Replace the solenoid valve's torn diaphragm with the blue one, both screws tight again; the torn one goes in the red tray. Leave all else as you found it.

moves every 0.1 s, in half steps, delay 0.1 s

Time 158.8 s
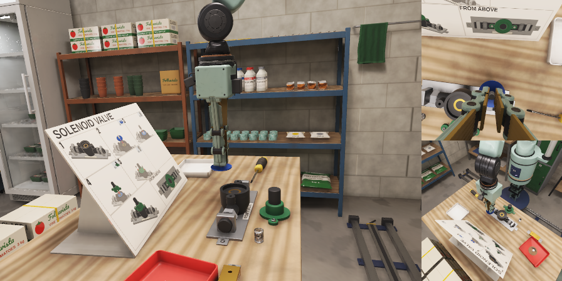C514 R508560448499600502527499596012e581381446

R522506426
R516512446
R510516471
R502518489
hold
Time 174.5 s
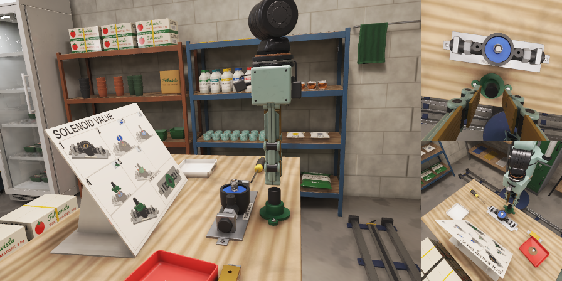C514 R538562423500600500527500596046e592373431

R503544499
R502544501
R502536501
R500522500
R500514500
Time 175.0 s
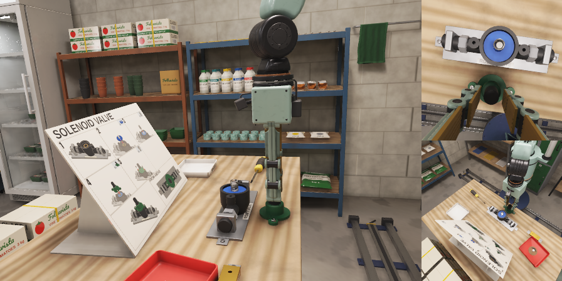C514 R538573423500600500527500596046e584380430

R500508500
hold
hold
R500498500500500500460
R500498500500500500460
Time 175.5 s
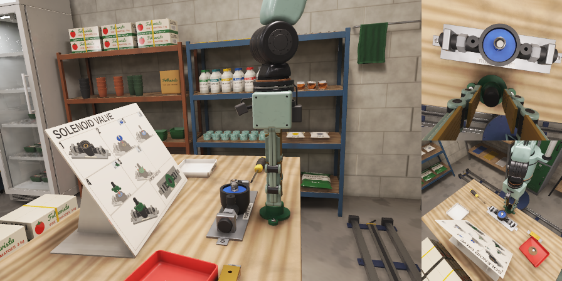C514 R538575423500600500527500596046e582381430

R500500500500500500460
R500500500500500500460
R500500500500500500468
hold
hold
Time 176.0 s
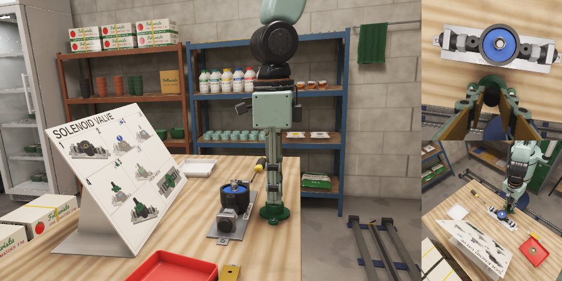C514 R538575423500600500527500596029e582381430

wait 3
R500492500
R500480500
R500460500
R500446500
R500436500
R497434501
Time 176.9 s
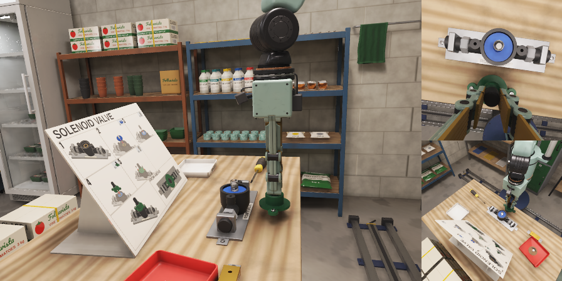C514 R538567423500600500527500596029e589376431

R488436504
R474440507501496498500
R452454514501492498500
R433470518500492500500
R426488521500492500500
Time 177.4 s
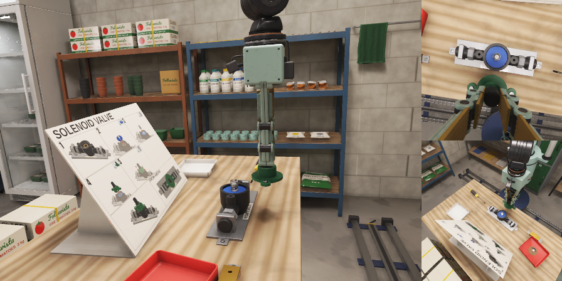C514 R532550425500600500524500597029e598369434

R429498520499490502500
R441506516501492503500
R458508513502494504500
R477512506
R493514503
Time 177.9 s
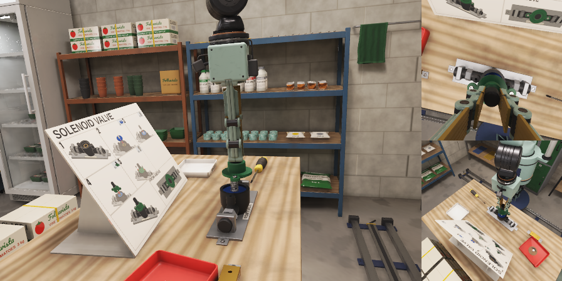C514 R515550430502600500517500599029e589375437

R500508500
R501502498499500502500
hold
hold
hold
